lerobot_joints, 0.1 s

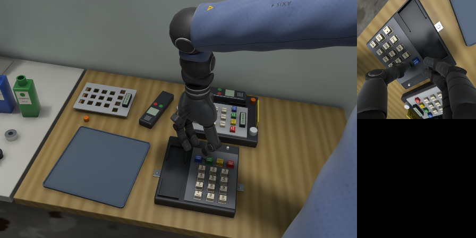R joints 120 24 -124 113 -69 21 117, 677 -123 87, -8 -12 -99, 56 82 -14, 31, tips 0 -27 176, 15 26 178, -15 26 178. Torso joints 576. Base. Camera 64 -184 806, 69 13 -71, 25 -97 6
{"j1.pos": 120.1, "j2.pos": 24.0, "j3.pos": -123.9, "j4.pos": 112.9, "j5.pos": -68.7, "j6.pos": 20.9, "j7.pos": 116.8, "grip.pos": 20, "thumb_x.pos": 0.0, "thumb_y.pos": -27.0, "thumb_z.pos": 176.3, "index_x.pos": 15.2, "index_y.pos": 26.4, "index_z.pos": 178.1, "middle_x.pos": -15.2, "middle_y.pos": 25.7, "middle_z.pos": 178.0, "t1.pos": 576.0, "forward.pos": 0.0, "left.pos": 0.0, "turn_left.pos": 0.0}

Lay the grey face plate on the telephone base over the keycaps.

{"j1.pos": 120.8, "j2.pos": 24.7, "j3.pos": -123.3, "j4.pos": 113.9, "j5.pos": -66.4, "j6.pos": 18.8, "j7.pos": 105.8, "grip.pos": 20, "thumb_x.pos": 0.0, "thumb_y.pos": -27.3, "thumb_z.pos": 176.2, "index_x.pos": 15.2, "index_y.pos": 27.0, "index_z.pos": 177.7, "middle_x.pos": -15.2, "middle_y.pos": 26.2, "middle_z.pos": 178.0, "t1.pos": 575.9, "forward.pos": 0.0, "left.pos": 0.0, "turn_left.pos": 0.0}
